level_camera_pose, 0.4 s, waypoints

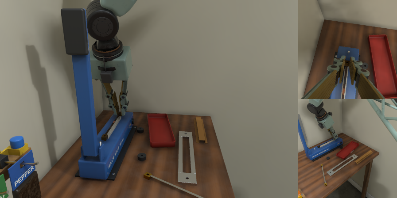R -106 302 782, 6 91 42, 99 0 -14, 14. Camera 400, 0 32 95, 100 -1 0
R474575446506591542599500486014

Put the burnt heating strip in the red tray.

R478572448505591542599500488008
